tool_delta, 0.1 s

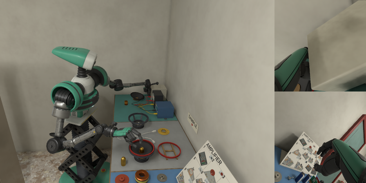R 17 648 824, 69 63 -36, 64 -76 -10, 29, tips 15 25 124, 23 68 125, 6 69 126, -10 40 66, -21 39 59. L 150 838 1935, 10 99 9, 13 8 -99, 6, tips 14 -36 124, 24 -56 126, 7 -57 126, -10 -42 57, -22 -41 52. Base. Camera 886, 1 38 92, 100 -2 0

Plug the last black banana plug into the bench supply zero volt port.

R500500502500500500501t500500500i500500500m500500500l500500500 L507506502500500501494t509446460i493529483m497528481r500499498l500500499 B500500500
